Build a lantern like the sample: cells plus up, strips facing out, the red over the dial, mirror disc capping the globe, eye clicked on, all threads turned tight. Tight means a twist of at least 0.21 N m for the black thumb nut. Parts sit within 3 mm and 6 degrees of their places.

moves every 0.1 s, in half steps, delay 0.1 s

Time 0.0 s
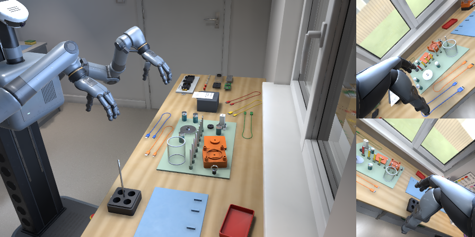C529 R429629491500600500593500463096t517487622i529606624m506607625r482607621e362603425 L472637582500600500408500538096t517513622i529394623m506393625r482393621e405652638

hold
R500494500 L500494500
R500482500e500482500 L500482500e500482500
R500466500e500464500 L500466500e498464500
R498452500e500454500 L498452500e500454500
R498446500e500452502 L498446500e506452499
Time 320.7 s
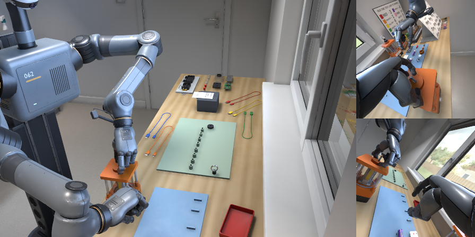C529 R469658398531587539554450568018t517523623i526570625m506544575r487540567e378614417 L450660447481598493457498590021t517479608i526428609m506455563r486457557e471589558

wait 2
Lt501493498i499507499
L500500500t500498500i500502500
Lt500501500i500499500
Lt500502500i500498500
Lt500502500i500498500
Lt500503500i500497500
Lt500506502i500494502m500501502r500501502
Lt501506503i501494503m500500506r500501505
Li500496502m500501508r500501505
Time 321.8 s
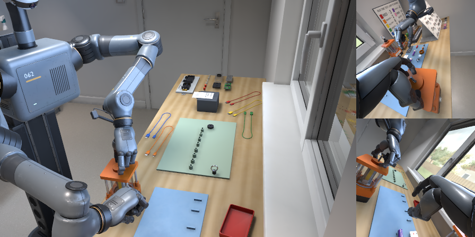C529 R469657398531587539554450568018t517523623i526570625m506544575r487540567e378614417 L450660447481598493457498590029t516485609i527422610m506456564r487458558e471589558

Li500499501m500501507r500501505
Lm500500505r500501505
Lm500500503r500501504
Lm500499502r500501503
hold
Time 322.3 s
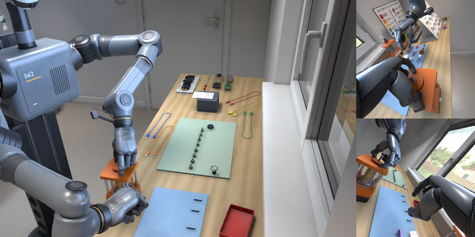C529 R469657398531587539554450568018t517523623i526570625m506544575r487540567e378614417 L450660447481598493457498590033t517488611i527420612m506456574r487460566e471589558

Lm500500501
L500496500
L500484500
L507470505
L532472525501500497500
L558482545
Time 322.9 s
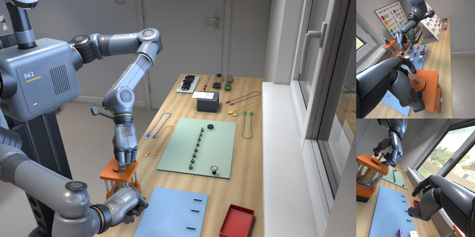C529 R469658398531587539554450568018t517523623i526570625m506544575r487540567e378614417 L451656448481598493457498590033t517488611i527420612m506456575r487460567e471587559

L574494560501500497500
L572502561501500497500e495482563
L554506547e494486543
L534506528502500499500
L515504513
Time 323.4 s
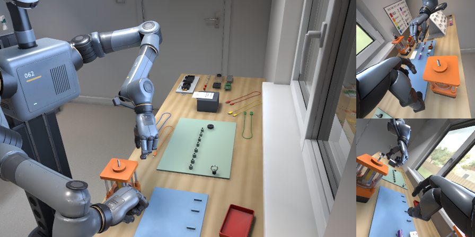C529 R469657398531587539554450568018t517523623i526570625m506544575r487540567e378614417 L468655462483598493457499590033t517488611i527420612m506456575r487460567e471582574

hold
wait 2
L500498500
Lt500502503i500496505m500500505
Lt500509510i501488511m500495523
L500500500t500519511i502479511m500473542
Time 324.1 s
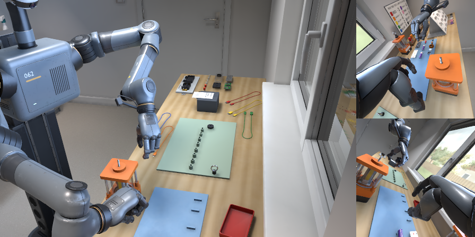C529 R469657398531587539554450568018t517523623i526570625m506544575r487540567e378614417 L469656462483598494457498590036t517489613i527417615m506457578r487460567e470582575

Lt500521508i502480506m500450543
Lm500442526
Li500496499m500467508
Lt500503499m500481500
hold
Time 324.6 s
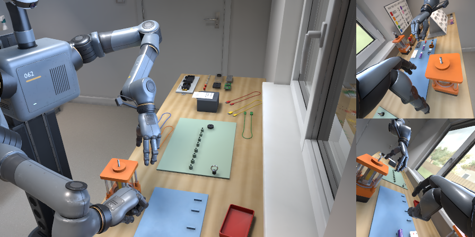C529 R469657398531587539554450568018t517523623i526570625m506544575r487540567e378614417 L469656462483598494457498590096t517511622i529395624m506400625r487460567e470582575

Lt500498501i500499500m500499500
L508500507t500489502i500504500m500509500
L518502518501500497500t500483502i499509500m500511500
L537506535t500488501i499512500m500511500
L554510552501500497500i499510500m500511500
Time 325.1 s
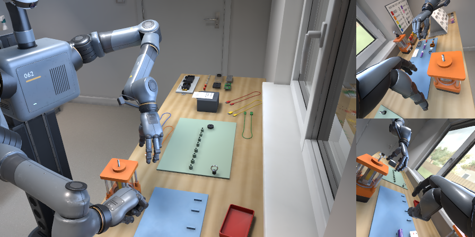C529 R469658398531587539554450568018t517523623i526570625m506544575r487540567e378614417 L472656465485599494457498590081t517501624i528405625m506404625r487460567e470582576

L568514567501498497500i499511500m500511500
L572516574501500497500t500498498i499511500m500512500e483488553
L572516579502500495500t500493499i499510500m500512500e482486549
L571516581t500490500i499510500m500510500
L569518582503500496500t500489500i500505500
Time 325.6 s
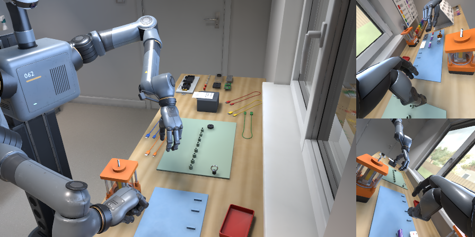C529 R469657398531587539554450568018t517523623i526570625m506544575r487540567e378614417 L492660486488599495456499590052t517491624i526422625m506423625r487460567e465580592

L567518583503500496500t500489500i500504500
L566520586503500496500t500497499i500503499m500503499
L562520588502500495500t500501500i500501500m500501500
L561520588t500498500
L559520589503500496500t500494500i500502500m500502500r500500499
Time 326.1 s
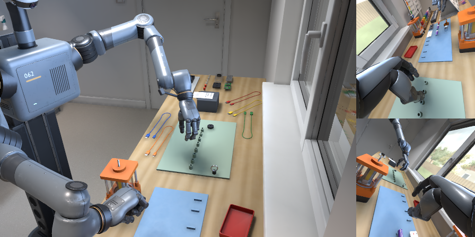C529 R469658398531587539554450568018t517523623i526570625m506544575r487540567e378614417 L508665507491600496456500590041t517484624i526427625m506427625r487460567e461580600

L555522591503500496500t500497500i500500499m500499500r500500501e486502522
L553524595503500496500t500499500i500499500m500499500r500500501e485500520
L552522593502500495500i500499500r500500501
L548524594502500495500
L546524595503500496500
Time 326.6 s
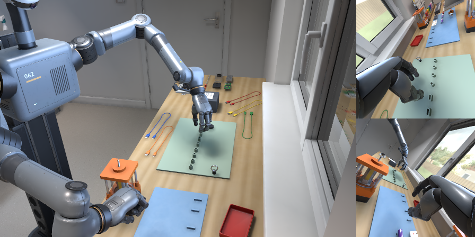C529 R469658398531587539554450568018t517523623i526570625m506544575r487540567e378614417 L523671531495600497456500590038t517480624i526426625m506426625r487460567e457581606

L544526596503500496500
L543528597503500496500
L539530599503500496500
L535530594503500496500
L530532590503500496500e505520497
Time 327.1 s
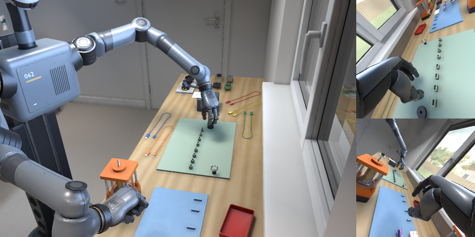C529 R469657398531587539554450568018t517523623i526570625m506544575r487540567e378614417 L534679558498600499456500590038t517480624i526426625m506426625r487460567e456586610

L525532570
L515528544501500497500
L506520522
hold
hold
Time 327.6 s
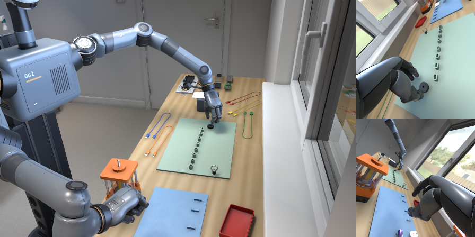C529 R469658398531587539554450568018t517523623i526570625m506544575r487540567e378614417 L539686571500600500456500590038t517481624i526426625m506426625r487460567e457591609

hold
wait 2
L500502500
L500504500
L499506498
L499506498
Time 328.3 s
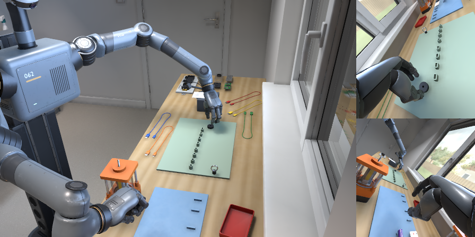C529 R469657398531587539554450568018t517523623i526570625m506544575r487540567e378614417 L539686571500600500456500590038t517481624i526426625m506426625r487460567e457591609

L500506500
L500506500
L497508499
L497510499
L499512498
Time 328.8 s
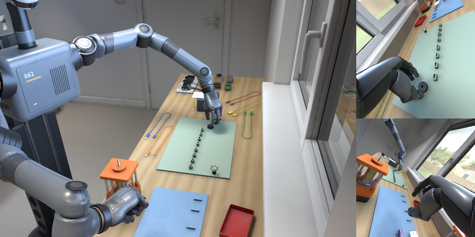C529 R469657398531587539554450568018t517523623i526570625m506544575r487540567e378614417 L539688571500600500456500590038t517481624i526426625m506426625r487460567e458592608

L501510497
L499510498
L500510500
L500510500
L500510500
